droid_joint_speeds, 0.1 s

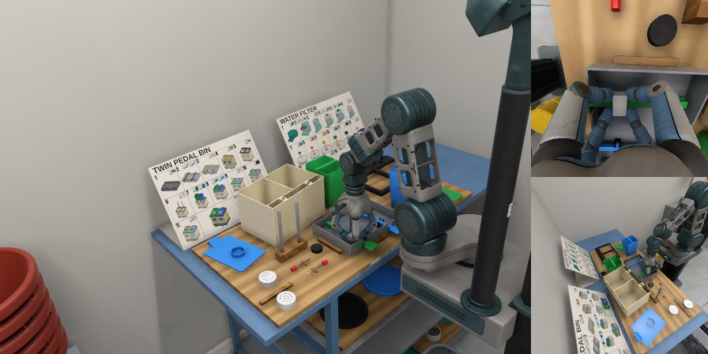R joints -72 82 9 135 -1 36 33, 383 117 48, 1 2 -100, 74 -67 -1, 29, tips 0 -24 155, 26 0 156, 0 24 156, -25 0 156. Torso joints 575. Base. Camera -431 1003 926, 72 -50 -48, -61 -79 -10

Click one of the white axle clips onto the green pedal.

[0.01, -0.01, 0.06, 0.01, 0.00, -0.06, 0.00, 0.91, 0.000, 0.000, 0.000, 0.000, 0.000, 0.000, 0.000, 0.000, 0.000, 0.000, 0.000, 0.000, 0.001, 0.000, 0.000, 0.00]
